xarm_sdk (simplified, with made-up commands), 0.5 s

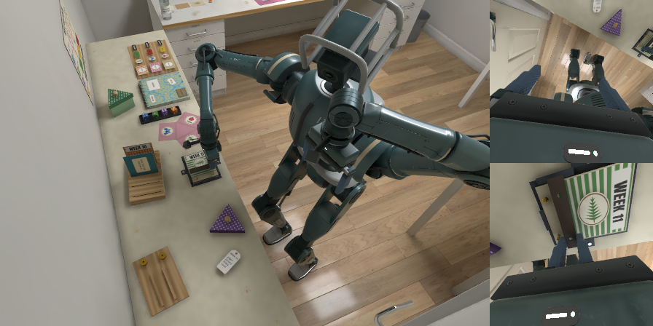R 354 -257 52, 0 1 -100, -20 -98 -1, 21. L 278 215 481, 0 0 -100, 0 -100 0, 110. Base. Camera 706 493 1114, -35 -50 -79, -83 55 2
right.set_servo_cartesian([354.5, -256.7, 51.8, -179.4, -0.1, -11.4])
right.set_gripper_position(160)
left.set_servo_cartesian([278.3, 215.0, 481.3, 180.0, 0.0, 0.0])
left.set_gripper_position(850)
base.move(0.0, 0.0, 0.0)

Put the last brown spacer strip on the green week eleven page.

right.set_servo_cartesian([359.3, -229.7, 37.0, -179.3, -0.5, -11.3])
right.set_gripper_position(0)
left.set_servo_cartesian([279.0, 215.5, 481.3, 180.0, 0.0, 0.0])
